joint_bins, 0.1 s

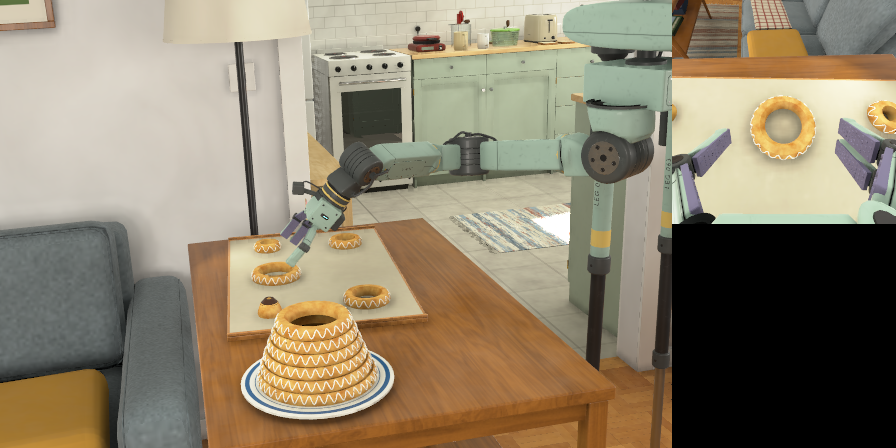R joints 78 82 -82 98 -129 72 46, 820 -350 67, 56 -35 -75, -45 -89 9, 120. Torso joints 618. Base. Camera 1523 1100 614, -47 -83 -29, -86 51 -5

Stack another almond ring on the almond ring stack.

126 127 127 124 127 126 127 255 128 128 128 128
